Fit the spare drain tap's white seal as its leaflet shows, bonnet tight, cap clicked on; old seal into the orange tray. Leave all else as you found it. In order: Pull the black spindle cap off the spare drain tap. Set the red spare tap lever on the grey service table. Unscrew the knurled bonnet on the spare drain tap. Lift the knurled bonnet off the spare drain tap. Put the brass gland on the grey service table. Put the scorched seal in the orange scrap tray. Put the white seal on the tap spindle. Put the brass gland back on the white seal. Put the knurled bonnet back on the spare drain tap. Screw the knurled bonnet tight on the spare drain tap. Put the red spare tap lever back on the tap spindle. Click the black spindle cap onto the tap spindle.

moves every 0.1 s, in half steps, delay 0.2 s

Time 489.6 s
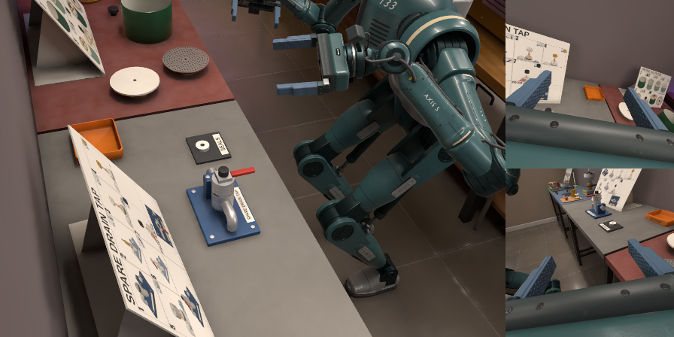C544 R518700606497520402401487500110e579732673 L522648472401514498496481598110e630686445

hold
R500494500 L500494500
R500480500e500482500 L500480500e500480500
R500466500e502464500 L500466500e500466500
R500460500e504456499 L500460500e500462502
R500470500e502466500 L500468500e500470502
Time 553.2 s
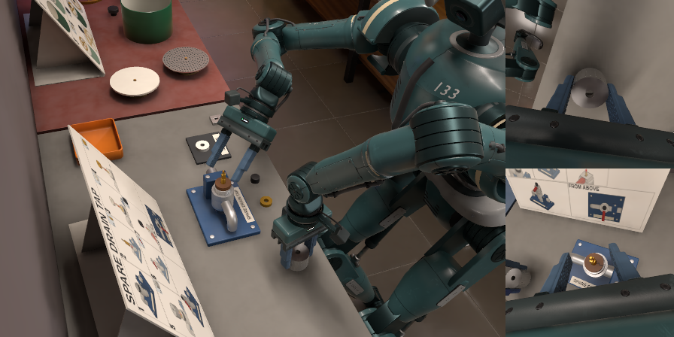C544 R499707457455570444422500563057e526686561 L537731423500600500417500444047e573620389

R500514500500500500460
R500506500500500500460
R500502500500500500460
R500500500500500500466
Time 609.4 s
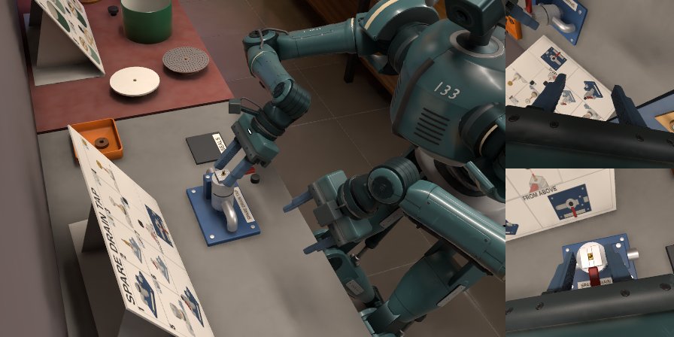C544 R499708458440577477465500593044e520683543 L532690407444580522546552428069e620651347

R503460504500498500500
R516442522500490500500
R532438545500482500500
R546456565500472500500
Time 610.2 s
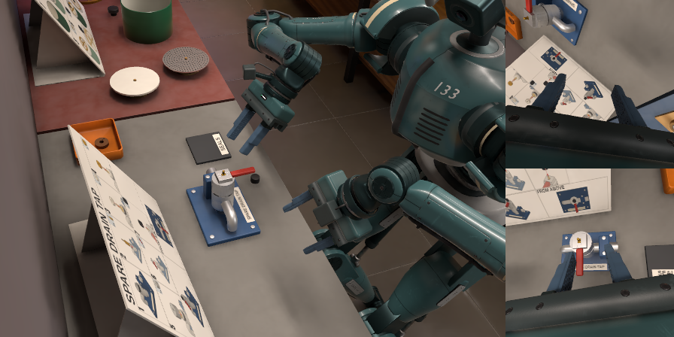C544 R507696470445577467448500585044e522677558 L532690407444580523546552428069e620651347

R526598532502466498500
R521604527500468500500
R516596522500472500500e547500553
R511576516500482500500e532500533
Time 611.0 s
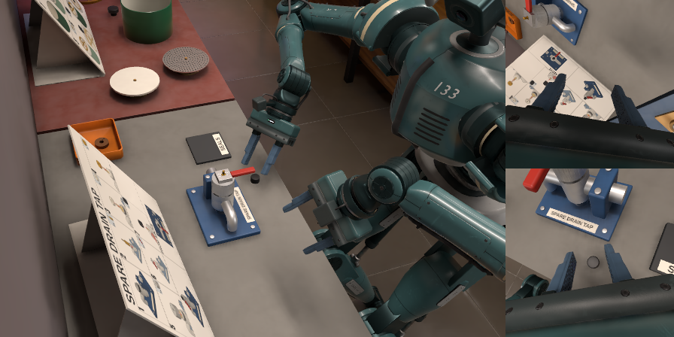C544 R517727483463577448418500558044e543682586 L532690407444580522546552428069e620651347

hold
R502512500
R502524502
R502530502
R500526500500500500460
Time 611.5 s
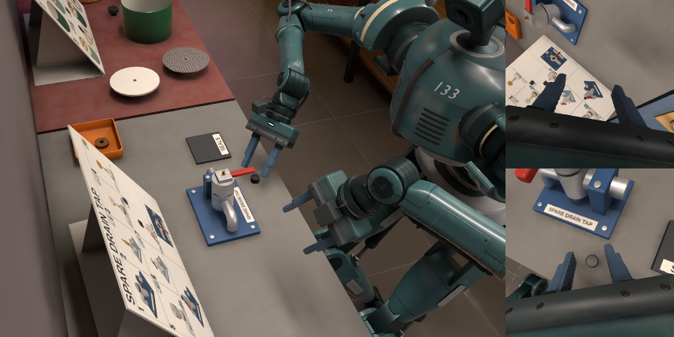C544 R517729483463577448418500557044e543682586 L532690407444580522546552428069e620651347

R500520500500500500460
R500510500500500500460
R500504500500500500467
hold
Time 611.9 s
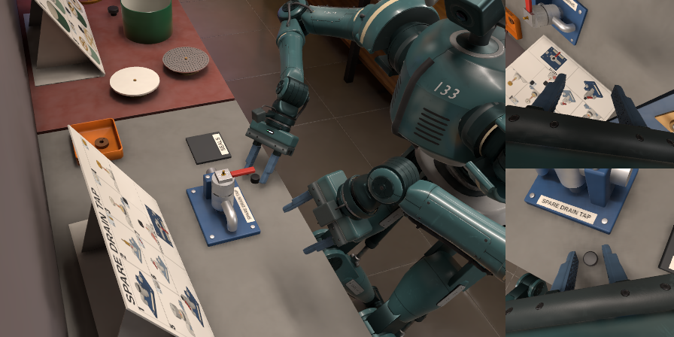C544 R517735483464577448418500557033e544684586 L532690407444580522546552428069e620651347

hold
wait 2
R500496500
R500480500
R498458498
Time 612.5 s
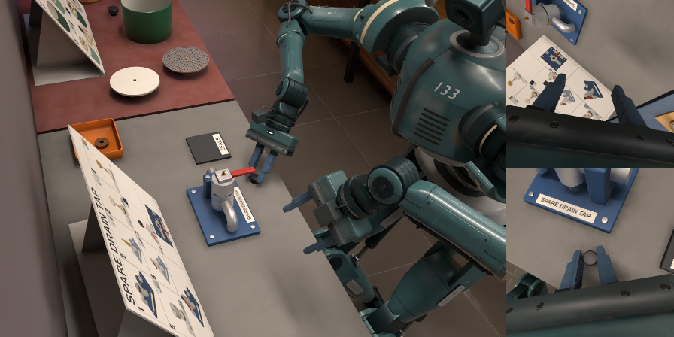C544 R517735483464577448418500557021e544685586 L532690407444580522546552428069e620651347

R492432491500502500500
R487414484
R486400476500504500500
R481396473e457472463
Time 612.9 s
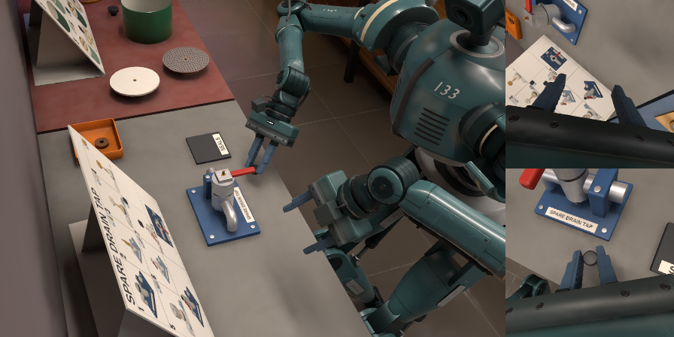C544 R516725482463577449419500558021e543682586 L532690407444580522546552428069e620651347

R476400464500504500500e449470452
R468408455500504500500
R457432438500504500500
R447456426498506500500
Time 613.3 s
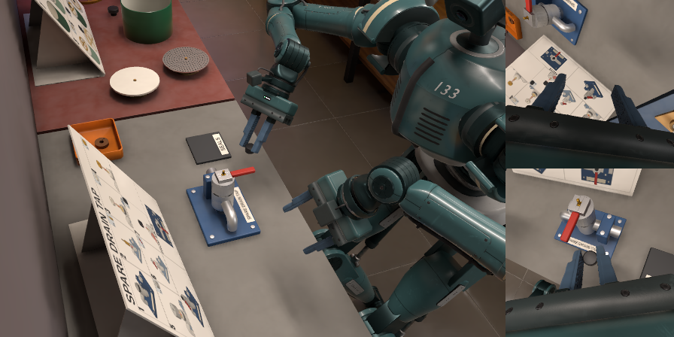C544 R512704476462578450420500560021e534677579 L532690407444580522546552428069e620651347

R446490422
R452514433500504500500
R468528457
R484534480
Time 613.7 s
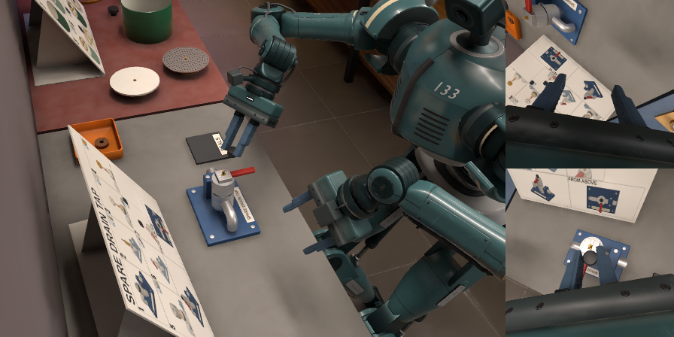C544 R503696463461578451422500562021e524676562 L532690407444580522546552428069e620651347

R495526495
hold
hold
hold
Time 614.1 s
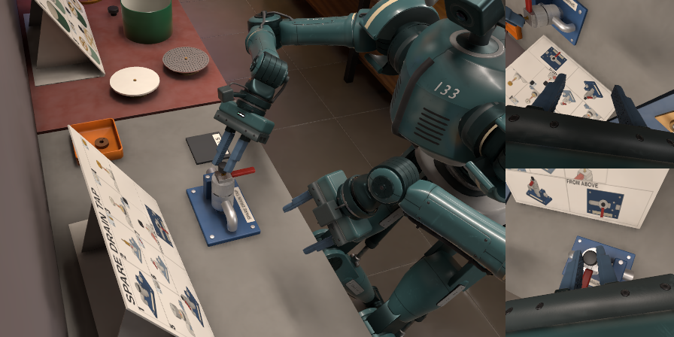C544 R498702457460578451422500563021e522679556 L532690407444580522546552428069e620651347

R502504502
R502506502
R500510500
R498512500
hold
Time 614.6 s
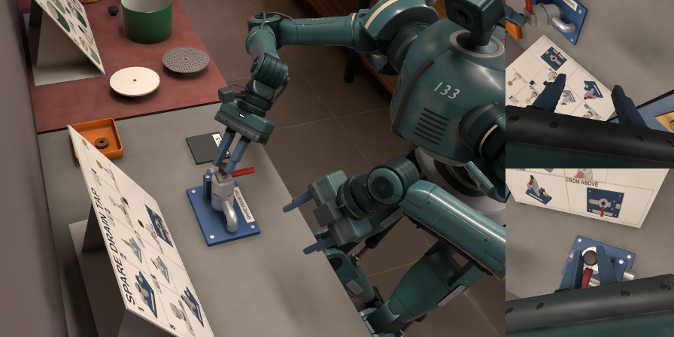C544 R499703457460578451422500563021e522679557 L532690407444580522546552428069e620651347

hold
hold
R500508500
R500514500
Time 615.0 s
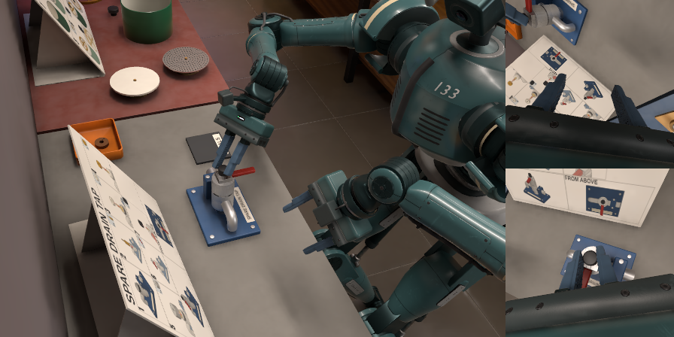C544 R498704457460578451422500563021e523680557 L532690407444580522546552428069e620651347

R500518500
R502522500
R500522500
R500520500
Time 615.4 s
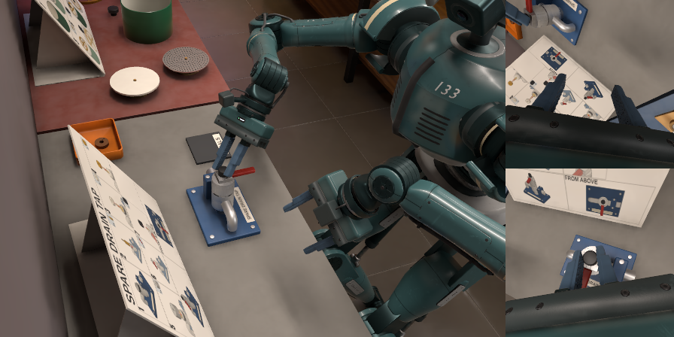C544 R498705457460577450422500563021e523681557 L532689407444580522546552428069e620651347

R500510500
R500500500
R500498500
hold
hold
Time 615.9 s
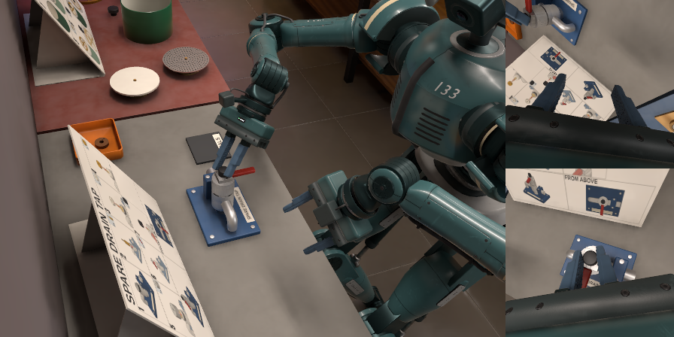C544 R498705457460577451422500563021e523681557 L532690407444580522546552428069e620651347

hold
R500500500
R500502500500500500515
hold
hold
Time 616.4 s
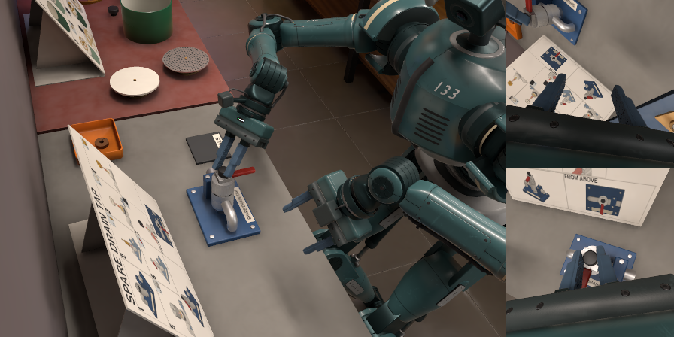C544 R498705457460578451422500563021e523680557 L532690407444580522546552428069e620651347

R500502500
R502498502
R505484507e499488504
R507466517500500500506e498476514
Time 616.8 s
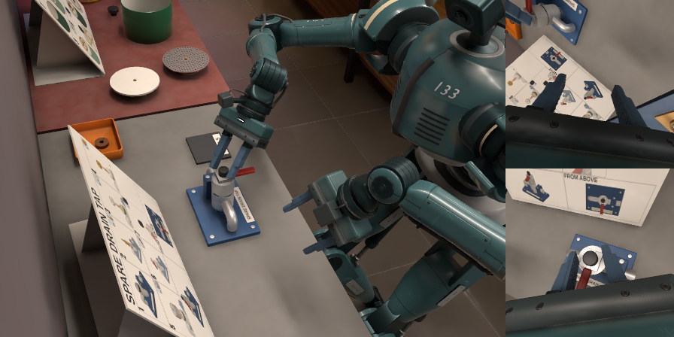C544 R498706457460578451422500563036e523681557 L532690407444580522546552428069e620651347

R507452539500504500500
R503444564500510500509
R496446584502514500500
R494452594502516498507
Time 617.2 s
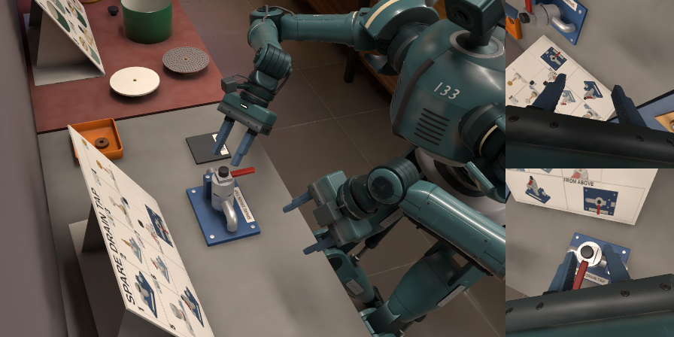C544 R500698463459578452424500565046e523677560 L532690407444580522546552428069e620651347

R492458595502514498500
R491462589502514498503
R493472568502512500500
R496480545502508500500
